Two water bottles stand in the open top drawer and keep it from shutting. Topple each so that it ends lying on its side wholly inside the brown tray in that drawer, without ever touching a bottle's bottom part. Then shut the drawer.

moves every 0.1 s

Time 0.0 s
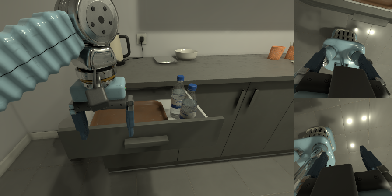C528 R600557301500600500599500511094e552536250 L478557307500600500599500511094e434537252

R500498499 L500499499500500500497
L506497504502502499500
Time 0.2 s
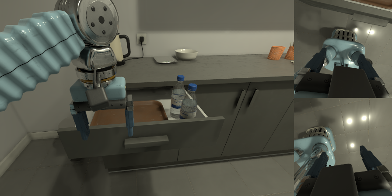C528 R601557301500600500599500511094e552536250 L478557307500600500599500511091e434537252

L516493513506505498497
R499499499 L527490523510508497500
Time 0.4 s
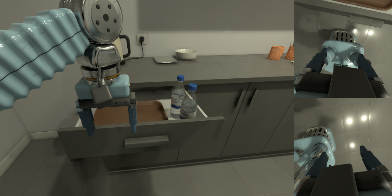C528 R601557301500600500599500511094e552536250 L481556310502600504600498507088e436537253

L534488529514511497496
L536488531516513496500
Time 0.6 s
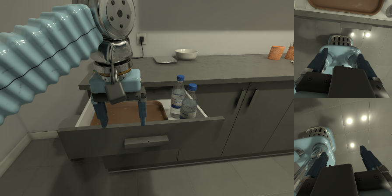C528 R600557301500600500599500511094e552536250 L488554316504599512600496500084e440537256

L536488531517514496497
L535489531517514495500
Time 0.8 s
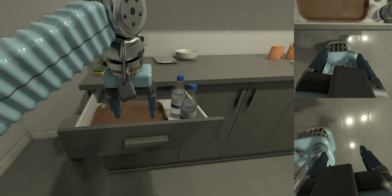C528 R600557301500600500599500511094e552536250 L494552322508597522599494490081e443537258

L535489530517514495497
L534489529517514495500
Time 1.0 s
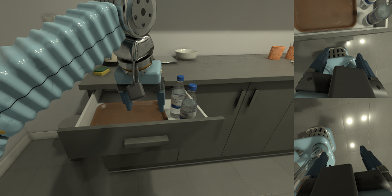C528 R600557301500600500599500511094e552536250 L499551326512595529598493483078e446538259

L534489529517514495497
L533489529517513495500
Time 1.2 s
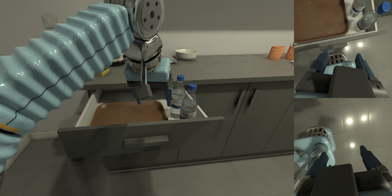C528 R600557301500600500599500511094e552536250 L506549331518591537596492473075e448538261

L534488529517513495496
L534488529517514495500
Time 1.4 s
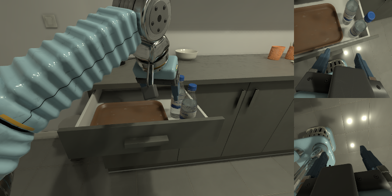C528 R600557301500600500599500511094e552536250 L514547338525585546593493463071e450538262

L536487529517514495497
L536487529517514495500
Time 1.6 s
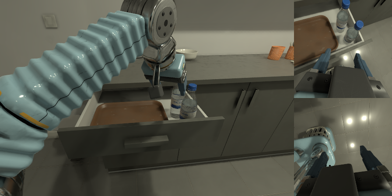C528 R600557301500600500599500511094e552536250 L519545342531581551589494456068e452539264

L536488529517513495500
L532492527514511496500
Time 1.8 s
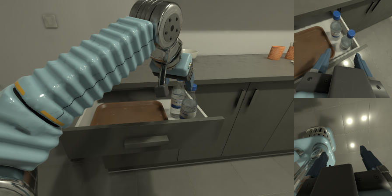C528 R600557301500600500599500511094e552536250 L527543349539572557584497446068e455540266

L526497523512509496500
L517501516508506498500
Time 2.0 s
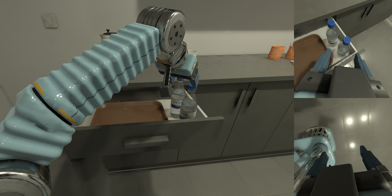C528 R600557301500600500599500511094e552536249 L531543352542569559582499442068e457541269

L507501508504503498497
L501499501
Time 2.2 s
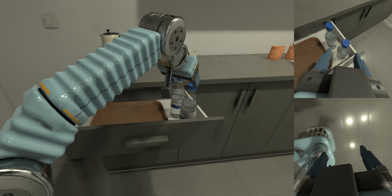C528 R600557301500600500599500511094e552536249 L533544355545566560580500440065e457541269

hold
hold
hold
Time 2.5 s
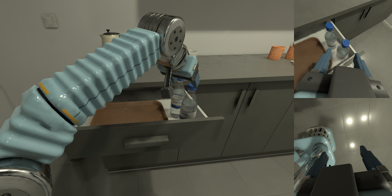C528 R600557301500600500599500511094e552536250 L533543355545566560580500440065e456541269

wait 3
L499498498
L498497498
hold
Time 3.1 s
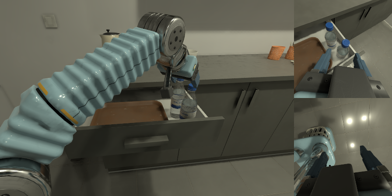C528 R600557301500600500599500511094e552536250 L533543354545566560580500440065e456541269

hold
hold
L509505508502501499497
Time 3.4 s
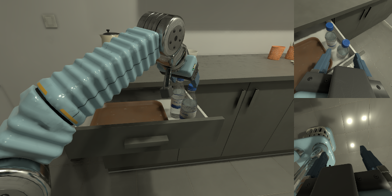C528 R600557301500600500599500511094e552536250 L533543354545566560580500440065e456541269

L518512517503501499495
L526520525503501498500
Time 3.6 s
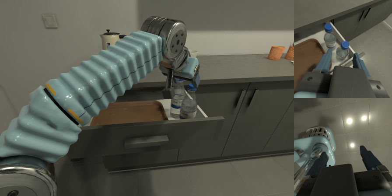C528 R600557301500600500599500511094e552536250 L536545357546565561580500440060e458542271

L525521526503501498500
L520519522502501498500
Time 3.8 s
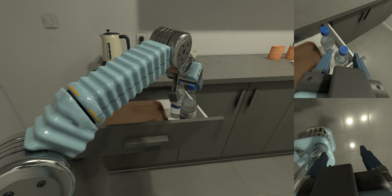C528 R600557301500600500599500511094e552536249 L541549362547563561579500439060e462544274

L514515516
L507508508
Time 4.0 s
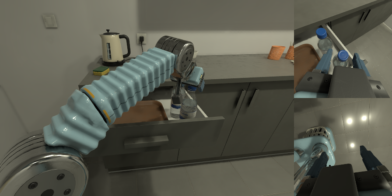C528 R600557301500600500599500511094e551536249 L544553366548563562579500439060e464545277

L503502503
hold
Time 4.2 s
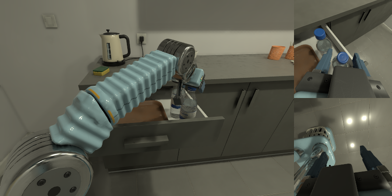C528 R600557301500600500599500511094e551536249 L545554367548563562579500439060e465546277

L499498499500500500464
L499498498
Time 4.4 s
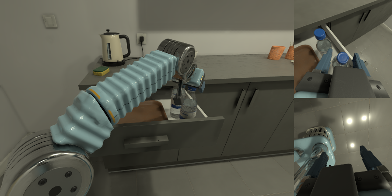C528 R600557301500600500599500511094e551536249 L545554367548563562579500439060e465546277

hold
hold
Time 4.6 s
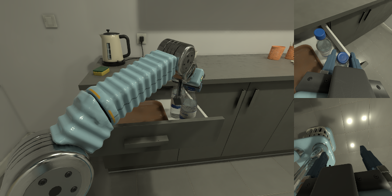C528 R600557301500600500599500511094e551536249 L545554367548563562579500439031e465546277

hold
hold
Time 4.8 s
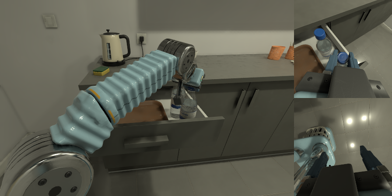C528 R600557301500600500599500511094e551536249 L545554367548563562579500439031e465546277

L499497499501500500493
L499491499
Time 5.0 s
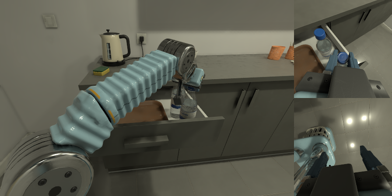C528 R600557301500600500599500511094e551536249 L545554367548563562579500439031e465546277

L499483499500500500504
L499475499500500499500
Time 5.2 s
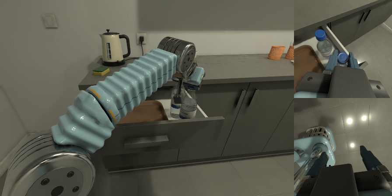C528 R600557301500600500599500511094e551536249 L545552367547563562579500439031e466546278

L499473498
L499480498
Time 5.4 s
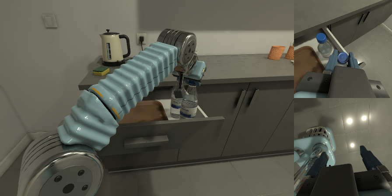C528 R600557301500600500599500511094e551536249 L545547367548563561579500439031e468548279

hold
L499496499
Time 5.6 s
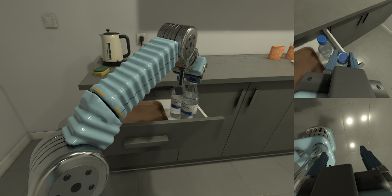C528 R600557301500600500599500511094e551536249 L545545367548563562579500439031e469548280

hold
hold
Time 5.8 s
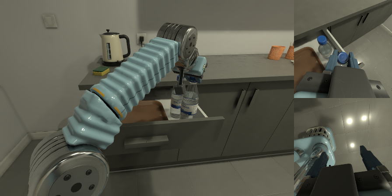C528 R600557301500600500599500511094e551536249 L545545367548562562579500439031e470548280

hold
L489493498502504497500
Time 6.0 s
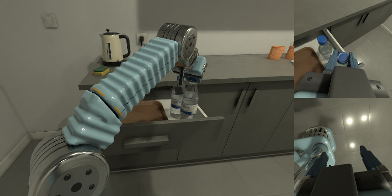C528 R600557301500600500599500511094e551536249 L545545367548563562579500439031e470548280

L477488498503508495500
L462478498505513492500
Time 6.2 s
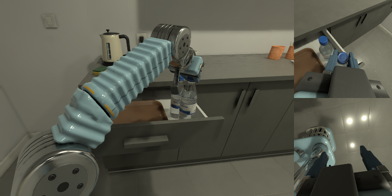C528 R600557301500600500599500511094e551536249 L542544367552560561576499435031e463546279

L455473499505515491500
L449475501506516490500
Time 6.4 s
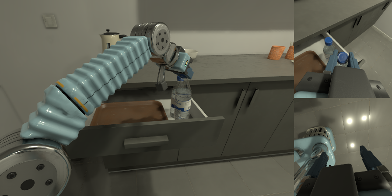C528 R600557301500600500599500511094e551536249 L534540367561555557570497428031e454544278

L446483504506517489500
L444492506506517489500
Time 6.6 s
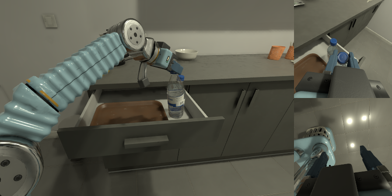C528 R600557301500600500599500511094e552536249 L525537368570549552562495421031e444544278

L444501508506517489500
L448513509506516490500
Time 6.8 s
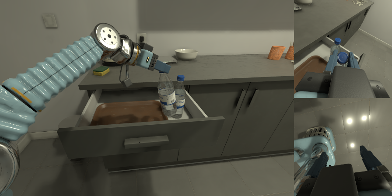C528 R600557301500600500599500511094e552536249 L515537369579542545552494415031e435545278

L452525509506516490500
L459532508506516490500
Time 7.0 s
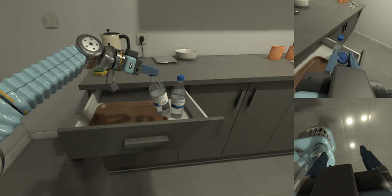C528 R600557301500600500599500511094e552536249 L508539371584537540545494411031e427547279

L465534506505515491500
L472527503504512493500
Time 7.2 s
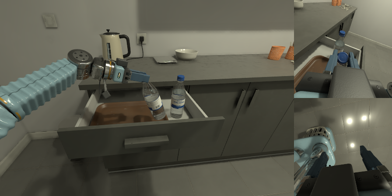C528 R600557301500600500599500511094e552536249 L499548373591529531534495406031e421550281

L475521500503509496500
L472516496500506502500
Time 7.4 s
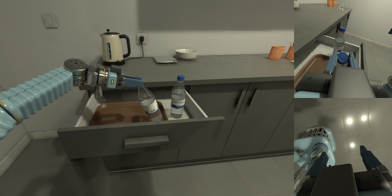C528 R600557301500600500599500511094e552536249 L494552373593526526528496404031e417552282

L466516493497504507500
L461521492495503513500
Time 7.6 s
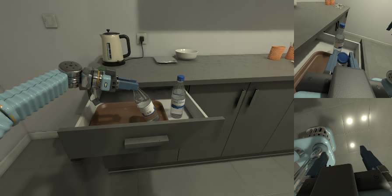C528 R600557301500600500599500511094e552536249 L488555372593528523525496403031e415553282

L460527492494503518500
L464530493494504521500
